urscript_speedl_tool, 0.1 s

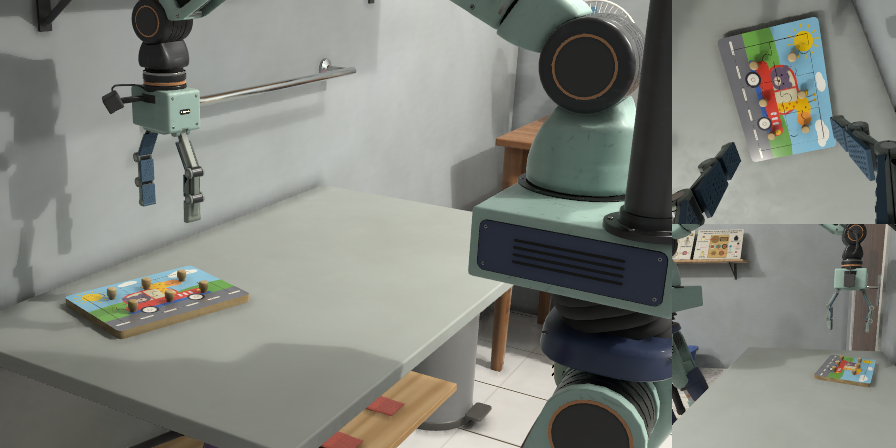R -248 395 1355, 1 100 1, -71 0 70, 105. Base. Camera 1303, 1 30 96, 100 -3 0

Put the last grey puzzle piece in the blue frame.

halt
